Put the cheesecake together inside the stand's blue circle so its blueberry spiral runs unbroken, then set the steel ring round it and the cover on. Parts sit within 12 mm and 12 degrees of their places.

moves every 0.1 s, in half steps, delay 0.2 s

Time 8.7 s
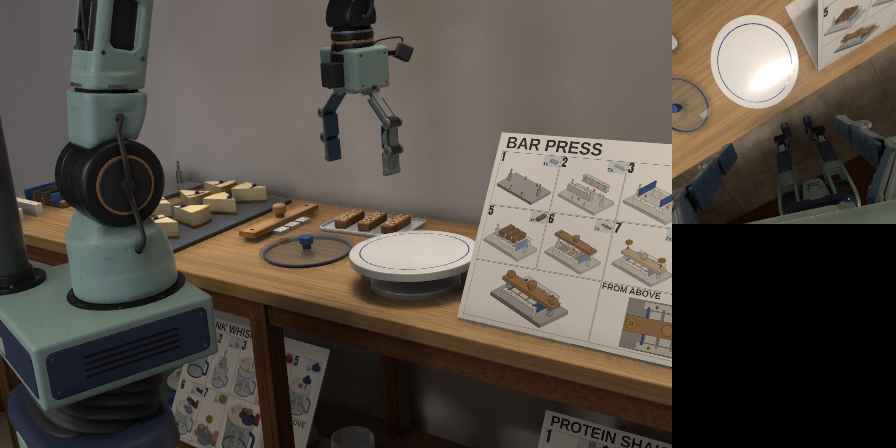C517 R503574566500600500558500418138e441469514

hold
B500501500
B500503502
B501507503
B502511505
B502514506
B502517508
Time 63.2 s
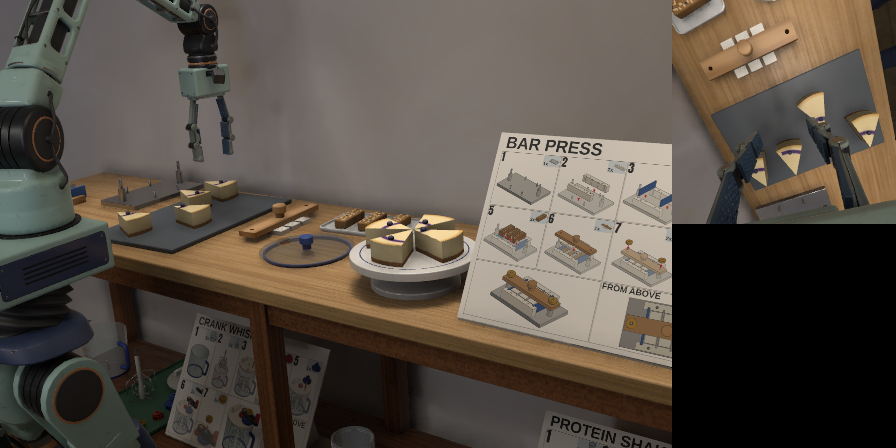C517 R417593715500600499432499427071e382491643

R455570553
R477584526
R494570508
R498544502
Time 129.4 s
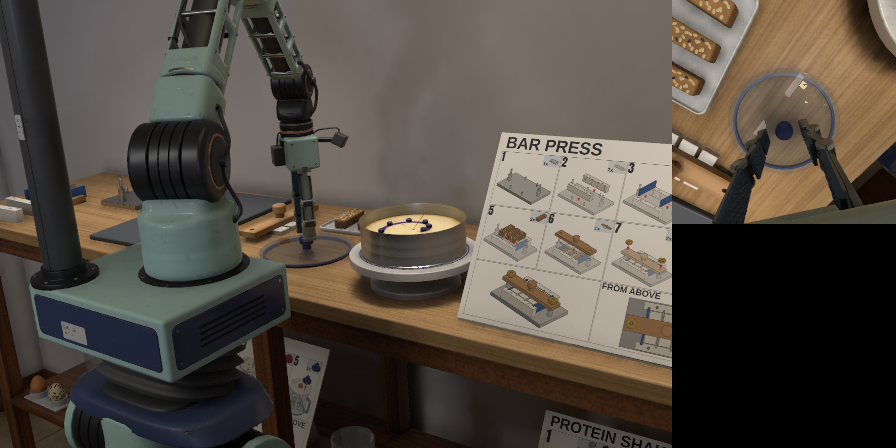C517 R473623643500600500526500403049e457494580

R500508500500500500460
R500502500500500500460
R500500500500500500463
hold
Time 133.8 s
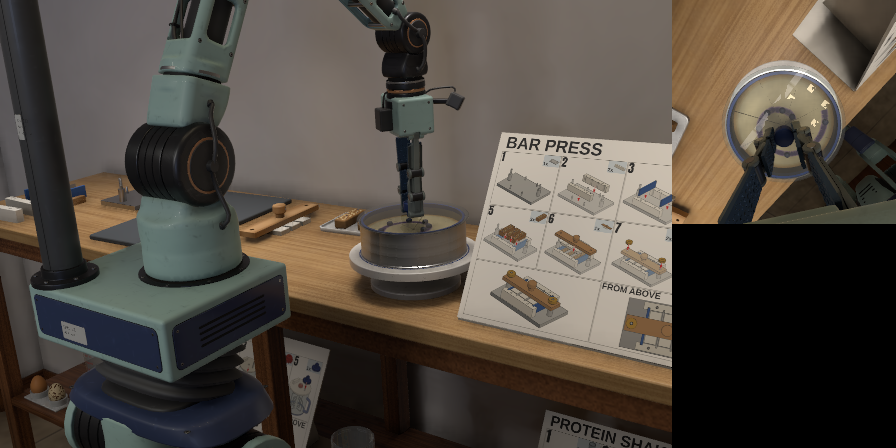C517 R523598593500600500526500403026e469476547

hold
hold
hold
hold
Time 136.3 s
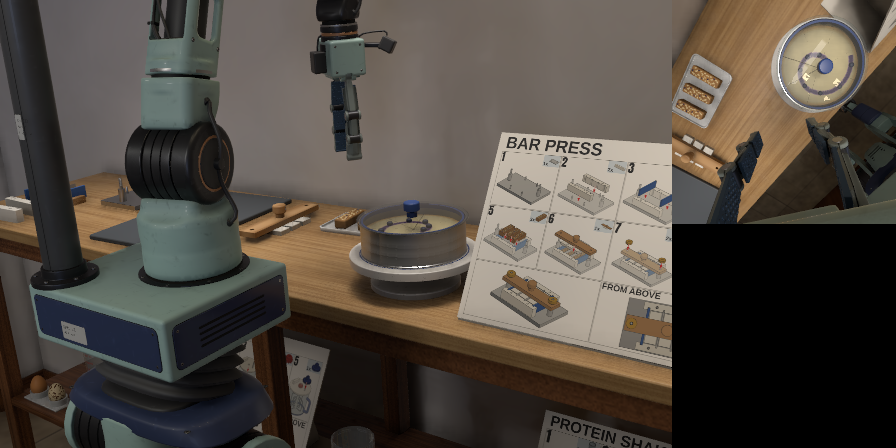C517 R497575613500600500526500403070e457471542

hold
hold
hold
hold
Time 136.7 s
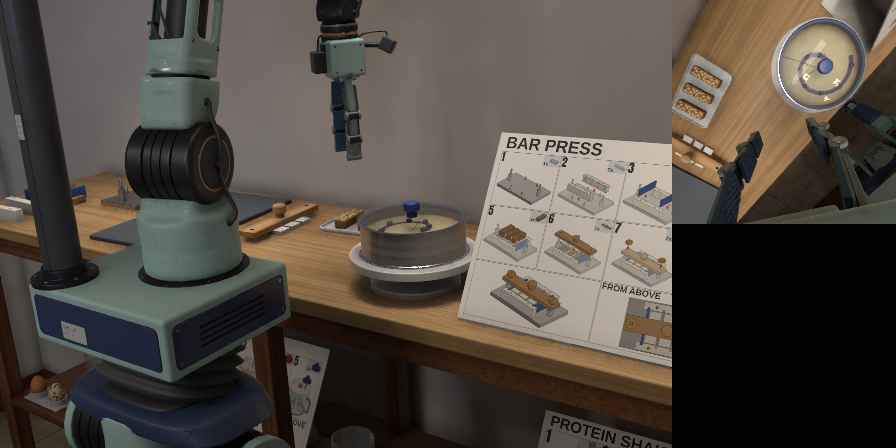C517 R497575613500600500526500403070e457471542

done
